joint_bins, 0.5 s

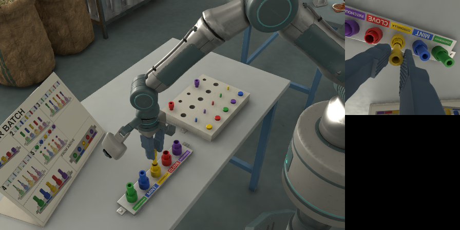R joints -26 43 91 2 45 39, 574 267 125, -1 2 -100, 25 97 2, 20. Torso joints 269. Base. Camera 220 849 929, 31 -66 -68, -92 -40 -4

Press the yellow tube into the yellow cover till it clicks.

128 140 128 128 116 127 30 128 128 128 128
